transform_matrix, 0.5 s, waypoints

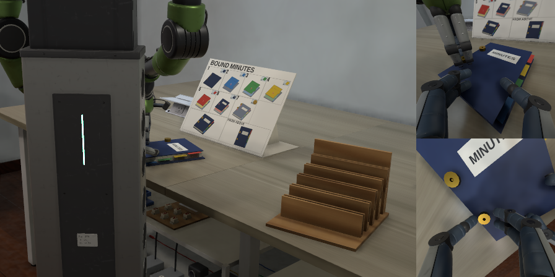R 443 -69 45, -5 0 -100, -100 8 5, 27, tips 0 -23 146, 12 22 147, -12 22 146. L 340 -83 42, 84 -40 -37, -48 -86 -15, 50, tips 0 34 145, 12 -33 147, -12 -33 147. Base. Camera -1341 -254 565, 96 -1 -28, -1 -100 2
right matrix: -0.083 -0.995 -0.048 0.443 -0.997 0.083 -0.002 -0.069 0.006 0.048 -0.999 0.045; gripper: 0.027; thumb: 0.000 -0.023 0.146; index: 0.012 0.022 0.147; middle: -0.012 0.022 0.146
left matrix: 0.256 -0.480 0.839 0.340 -0.303 -0.864 -0.402 -0.083 0.918 -0.151 -0.367 0.042; gripper: 0.050; thumb: 0.000 0.034 0.145; index: 0.012 -0.033 0.147; middle: -0.012 -0.033 0.147
base: 0.000 0.000 0.000

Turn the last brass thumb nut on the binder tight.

right matrix: 0.237 -0.971 -0.023 0.445 -0.971 -0.237 -0.006 -0.068 0.001 0.024 -1.000 0.047
left matrix: 0.260 -0.478 0.839 0.340 -0.321 -0.862 -0.392 -0.082 0.911 -0.167 -0.377 0.037; gripper: 0.056; thumb: 0.000 0.040 0.146
